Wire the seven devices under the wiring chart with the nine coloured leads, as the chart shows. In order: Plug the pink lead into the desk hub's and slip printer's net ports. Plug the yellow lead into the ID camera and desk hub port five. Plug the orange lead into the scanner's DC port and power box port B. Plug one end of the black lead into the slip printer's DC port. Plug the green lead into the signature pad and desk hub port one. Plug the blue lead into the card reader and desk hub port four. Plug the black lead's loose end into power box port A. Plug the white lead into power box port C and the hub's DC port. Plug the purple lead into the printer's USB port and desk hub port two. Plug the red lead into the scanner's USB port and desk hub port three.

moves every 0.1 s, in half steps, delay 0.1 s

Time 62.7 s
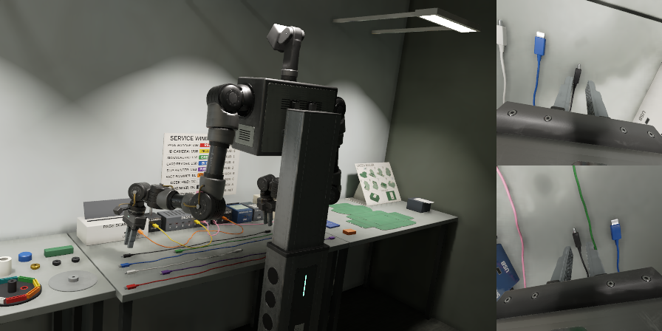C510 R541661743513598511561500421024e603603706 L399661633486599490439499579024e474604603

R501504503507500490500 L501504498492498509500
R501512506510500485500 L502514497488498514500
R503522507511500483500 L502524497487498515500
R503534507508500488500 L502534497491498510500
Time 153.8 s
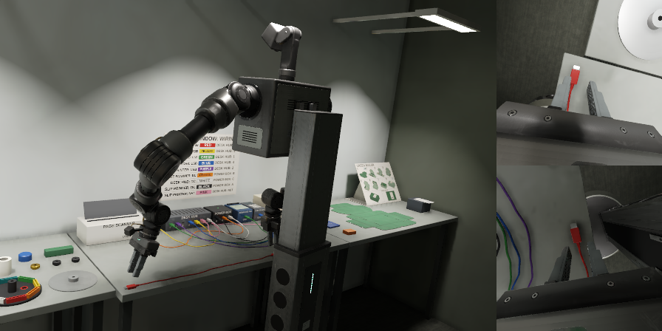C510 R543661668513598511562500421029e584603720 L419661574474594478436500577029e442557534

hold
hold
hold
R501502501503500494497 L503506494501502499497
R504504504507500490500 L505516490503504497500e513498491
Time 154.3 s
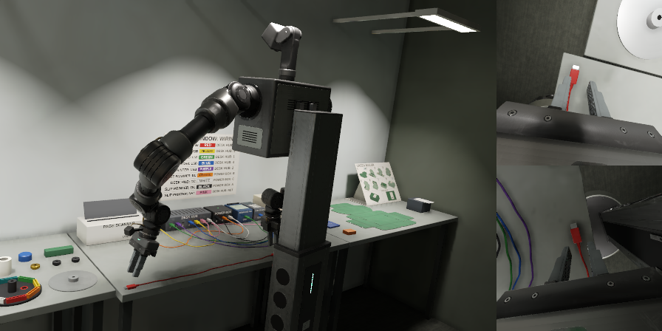C510 R543661668514598511561500421029e585603720 L419661574474594478436500577029e442557534

R508514509510500485500 L505526487504502496500e527510491
R509524513512498483500 L502532490503502497500e536522494
R508534512509498489500 L502532493e534526498
R505538509 L503528497e527526502
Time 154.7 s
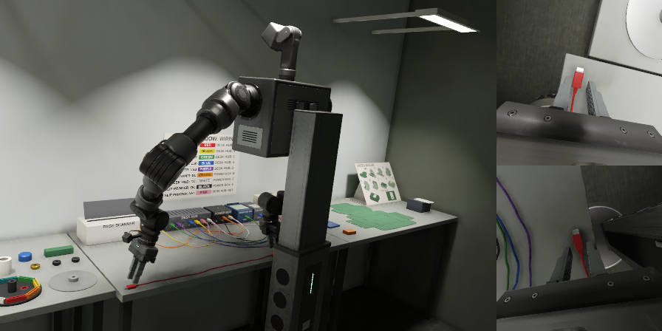C510 R544663669522596517562500421026e583604717 L419666572476595481438500578026e446559532

R505534506501500499500 L503522500
R503524503 L500514500
R500512500 L500508500
hold
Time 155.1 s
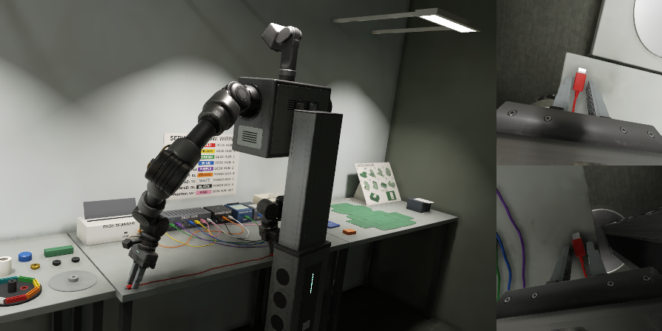C510 R545670671525595519562500422026e584604714 L420670571476595481438500578026e450563533

L500500500
hold
R501500501500500500474 L500498500500500500474
hold
L500500500
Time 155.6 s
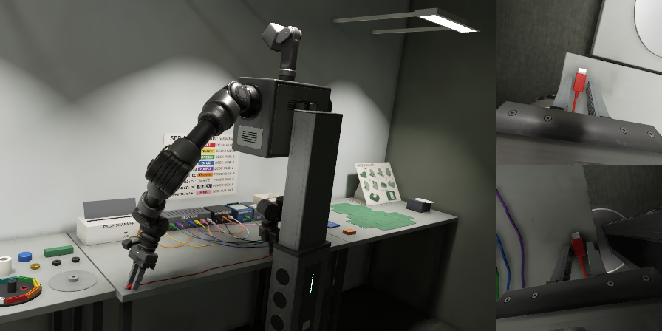C510 R545671670524595519562500422026e584604714 L420671571476595481438500578026e450563533

R500500500
hold
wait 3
R493484501 L501482507
R484466501 L501462518499500501500e509498495
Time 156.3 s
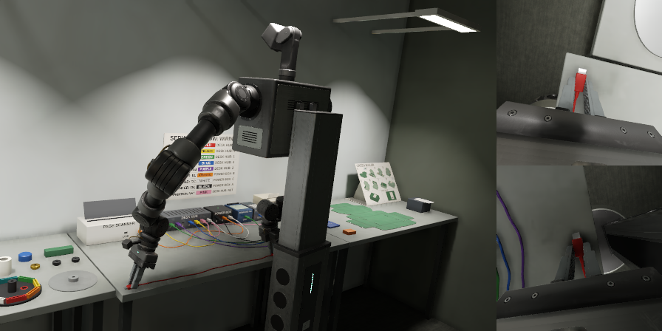C510 R545671671524595519562500422016e584604714 L420671571476595481438500578016e450563533

R466452507497492503500e470496520 L494446541497500503500e532526505
R451450515496484504500 L491444563496500504500e557568529
R443458524496476504500 L483448579494498508500e571610567
R440466523496472504500 L476456588494500508500e585644617
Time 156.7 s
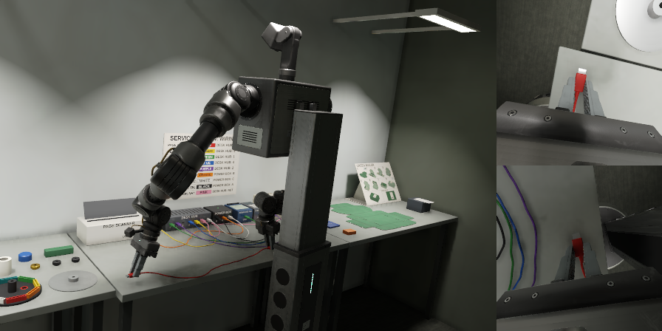C510 R539662672522596519566500425016e579604717 L419661579475595480438500578016e456568534

R438472525496468504500 L473466594494510508500e581644648
R435476528497466503500 L474476595494524505500e562608642
R434480529497466503500 L474482593494532505500e522556591
R433484527497466503500 L476486583496536504500e482514536
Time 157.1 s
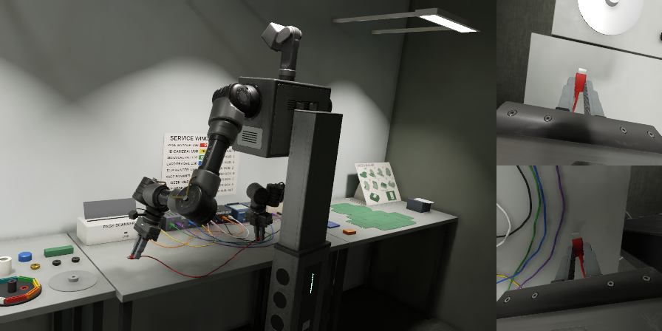C510 R527656677515597520581500441016e573603719 L414654597468593479444499583016e470593558

R433486527497466503500 L476488574498538504500e449488498
R433488527497464503500 L478490570501540501500e437478485
R432488530497466503500 L479494566503540500500e434470485
R434490532499466501500 L481494564501540499500e428468488
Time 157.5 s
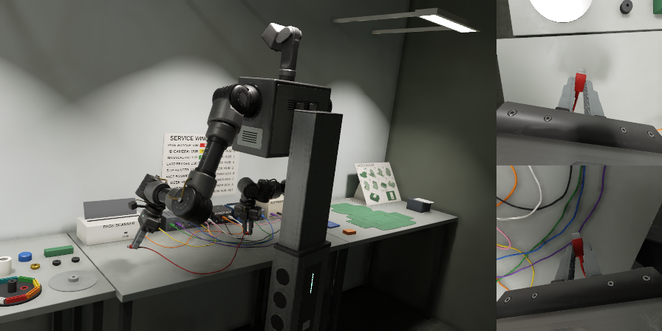C510 R513653683509597521593500462016e568603719 L409652612462591486467501594016e463593562

R432492533499466501500 L482496563501538499500e424466495
R431494532499464501500 L481496562501538499500e425466499
R431496532499466501500 L483500557501538499500e433470502
R432496530500466500500 L483502555501540499500
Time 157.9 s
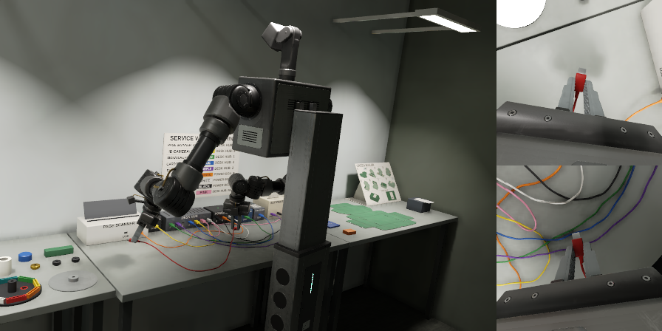C510 R499652689503598521599500486016e564603718 L406651625460591497493500600016e449587562

R431498532501466501500 L483502555500540497500
R432498533501464501500 L483502555500540497500
R431500534501464501500 L483502555500538497500
R431502534503466500500 L483504552500538497500
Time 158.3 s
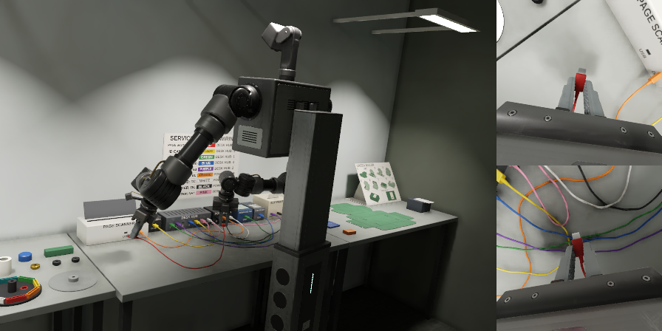C510 R485651696498598521599500510016e557602715 L402652636462592507521501598016e439583564

R428504534504466502500 L483506552499538496500
R428506534504466502500 L483508552499538496500
R428508534504466504500 L483508552499538496500
R428510537504464504500 L483510552499538496500
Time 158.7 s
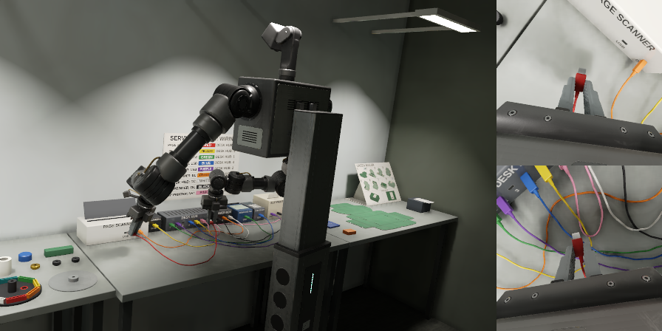C510 R471652703493597522594499534016e549601714 L398653647467593516546501589016e433582570

R427514539506464503500 L483514552499540496500
R425518540506466503500 L483516552499538496500
R425526540505474506500 L481520547496536496500
R432532539505484506500 L482524545496532496500
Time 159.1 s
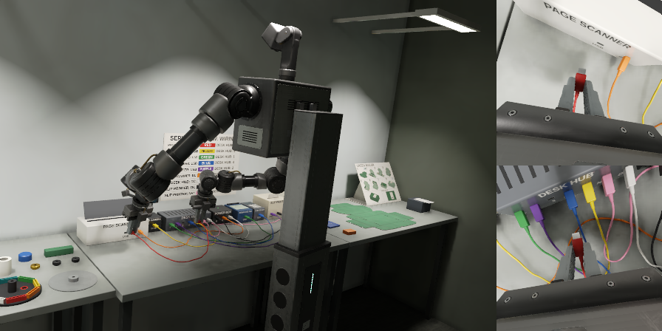C510 R456655710486596523583499556016e540597714 L395656657475594523568500573016e428581579

R449534531 L485528539497522497500
R468530522503498503500 L488532531
R485520511 L494522517
R496508504
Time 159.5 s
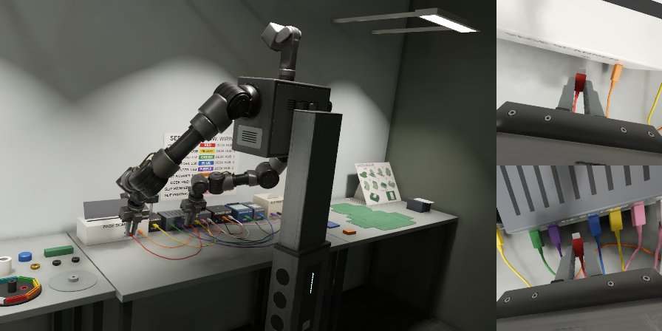C510 R445662717482595524579499562016e531593714 L391662665481595525579500561016e425582589

L501500499
hold
L500500500
hold
